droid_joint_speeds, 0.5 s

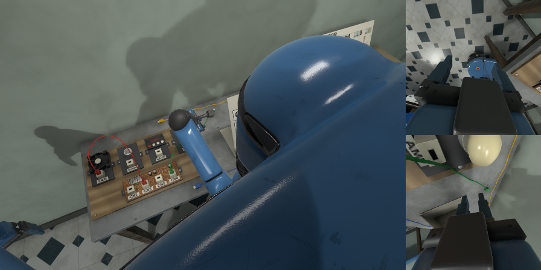R joints 15 -3 115 -32 -93 -89, 419 -427 89, 12 -57 -81, 90 -29 34, 25. L joints 9 19 95 0 -114 -9, 530 287 91, 0 0 -100, 0 -100 0, 94. Torso joints 686. Base. Head -49 58. Camera 76 -52 798, 35 -40 -84, -75 -66 0

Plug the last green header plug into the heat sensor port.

[0.14, 0.11, -0.30, -0.17, 0.33, -0.67, 0.74, 0.00, 0.00, 0.00, 0.00, 0.00, 0.00, 0.00, 0.000, 0.000, 0.000, 0.000, 0.00, 0.00]
